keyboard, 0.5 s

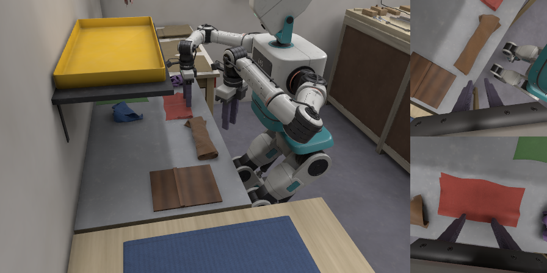R -77 729 1383, 0 100 0, -21 0 98, 76. L 95 614 993, -2 100 9, 62 -6 78, 34. Base. Camera 756, 1 56 83, 100 -1 0

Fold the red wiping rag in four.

R> a1 f12 s2 x3
